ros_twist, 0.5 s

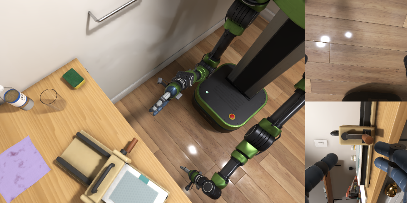R 716 -131 892, 99 13 -8, -6 -15 -99, 48, tips 0 -33 146, 12 32 147, -12 32 147. L 718 226 405, 4 -4 -100, 4 -100 4, 126, tips 0 75 145, 12 -74 147, -12 -74 147. Camera 879 58 1648, -22 -28 -93, -77 64 0

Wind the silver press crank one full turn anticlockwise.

right_twist: {linear: {x: 0.119, y: 0.053, z: -0.005}, angular: {x: -0.09, y: 0.83, z: 0.14}}
right_gripper: {position: 0.049}
right_thumb: {thumb_x: 0.000, thumb_y: 0.000, thumb_z: 0.000}
right_index: {index_x: 0.000, index_y: 0.000, index_z: 0.000}
right_middle: {middle_x: 0.000, middle_y: 0.000, middle_z: 0.000}
left_twist: {linear: {x: 0.000, y: 0.000, z: 0.000}, angular: {x: 0.00, y: 0.00, z: 0.00}}
left_gripper: {position: 0.126}
left_thumb: {thumb_x: 0.000, thumb_y: 0.000, thumb_z: 0.000}
left_index: {index_x: 0.000, index_y: 0.000, index_z: 0.000}
left_middle: {middle_x: 0.000, middle_y: 0.000, middle_z: 0.000}
